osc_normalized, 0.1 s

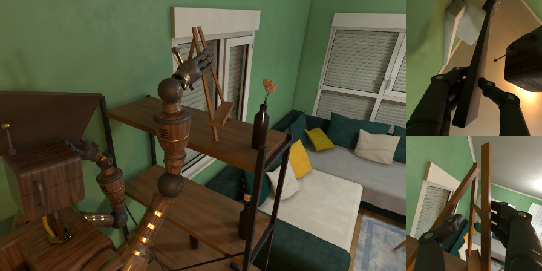R 610 -165 2052, 95 21 24, 10 -91 40, 45, tips 0 -31 145, 23 32 147, 0 32 147, -23 29 146. L 221 194 1762, -64 -8 76, -32 -87 -37, 7, tips 0 14 144, 23 -11 146, 0 -10 146, -23 -10 146. Camera -151 -726 2211, 73 52 -45, 59 -81 1

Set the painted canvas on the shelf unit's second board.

[0.000, 0.000, 0.000, 0.000, 0.000, 0.000, 0.32, 0.000, 0.000, 0.000, 0.000, 0.000, 0.000, 0.000, 0.000, 0.000, 0.000, 0.000, 0.000, 0.000, 0.000, 0.000, 0.000, 0.000, 0.000, 1.00, 0.000, 0.000, 0.000, 0.000, 0.000, 0.000, 0.000, 0.000, 0.000, 0.000, 0.000, 0.000]
